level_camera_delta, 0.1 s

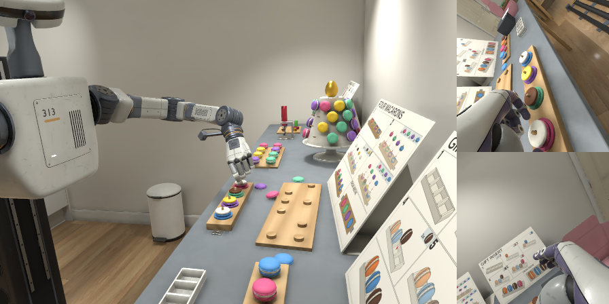R -305 30 313, 78 31 55, 59 -7 -80, 96, tips 15 -12 123, 21 106 124, 4 106 125, -13 107 122, -28 104 102. L 21 344 977, 26 96 -6, 8 4 100, 28, tips 16 -17 107, 17 -76 108, 7 -43 73, -10 -40 65, -22 -41 57. Base. Camera 377, -2 24 97, 100 7 0

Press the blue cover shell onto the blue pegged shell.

R500500500 L502485487500497500503t500502500i500498500m500500501r500500502l500500501
